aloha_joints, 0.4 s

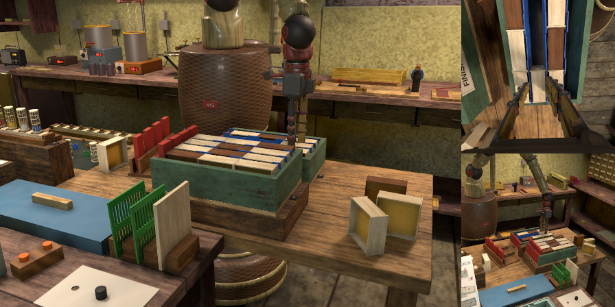R joints -36 34 32 84 -1 30 -44, 515 349 853, 1 0 -100, -99 16 -1, 43. Torso joints 297. Base. Camera 1604 481 1211, -90 -26 -35, -27 96 -2
[-0.625, 0.586, 0.556, 1.466, -0.010, 0.523, -0.776, 0.33, 0.297, 0.000, 0.000, 0.000]

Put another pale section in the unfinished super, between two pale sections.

[-0.630, 0.560, 0.532, 1.464, -0.009, 0.574, -0.772, 0.35, 0.297, 0.000, 0.000, 0.000]
